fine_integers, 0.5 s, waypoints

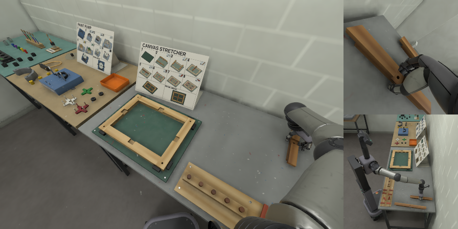R 363 -642 4, 0 -1 -100, -70 -71 0, 36, tips 13 15 104, 18 63 105, 4 64 105, -11 64 102. Base. Head -8 49. Camera 127 -14 587, 65 -9 -76, -14 -99 0
36297,-64214,411,29011,-11915,41,3646,1279,1471,10429,1756,6344,10514,351,6411,10504,-1079,6378,10233,0,0,0,-1436,8589

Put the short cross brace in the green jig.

36278,-64238,383,29008,-11918,41,1256,1285,2129,10436,1755,5442,10519,354,5470,10506,-1070,5336,10235,0,13,2,-1436,8589
